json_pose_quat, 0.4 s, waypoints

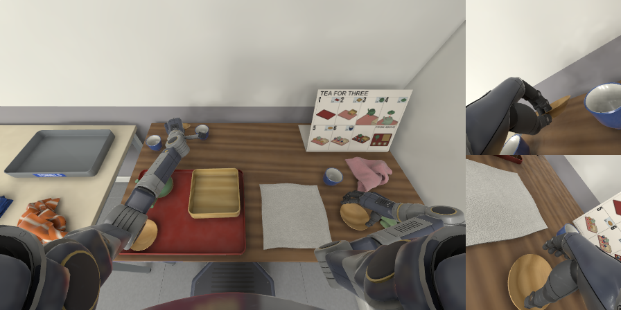R 316 -475 55, 2 1 -100, 83 56 2, 90, tips 15 -6 125, 21 100 126, 4 99 125, -12 100 121, -28 98 106. L 706 257 99, 49 17 -86, -81 -29 -52, 0, tips 15 -40 124, 23 -54 126, 7 -55 125, -10 -43 56, -22 -42 51. Base. Head 0 54. Camera 106 -1 731, 58 0 -82, 0 -100 0
{"right": {"position": [0.316, -0.475, 0.055], "rotation": [0.007, 0.468, 0.884, 0.010], "gripper": 0.090, "thumb": [0.015, -0.006, 0.125], "index": [0.021, 0.100, 0.126], "middle": [0.004, 0.099, 0.125], "ring": [-0.012, 0.100, 0.121], "little": [-0.028, 0.098, 0.106]}, "left": {"position": [0.706, 0.257, 0.099], "rotation": [0.218, -0.786, 0.556, -0.157], "gripper": 0.000, "thumb": [0.015, -0.040, 0.124], "index": [0.023, -0.054, 0.126], "middle": [0.007, -0.055, 0.125], "ring": [-0.010, -0.043, 0.056], "little": [-0.022, -0.042, 0.051]}, "base": [0.000, 0.000, 0.000], "head": [-0.002, 0.951]}

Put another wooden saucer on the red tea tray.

{"right": {"gripper": 0.091, "thumb": [0.015, -0.006, 0.124], "little": [-0.028, 0.100, 0.105]}, "left": {"position": [0.665, 0.236, 0.160], "rotation": [0.214, -0.764, 0.585, -0.167], "thumb": [0.016, -0.052, 0.121], "index": [0.022, -0.046, 0.123], "middle": [0.006, -0.049, 0.122], "ring": [-0.011, -0.042, 0.056], "little": [-0.021, -0.041, 0.051]}}
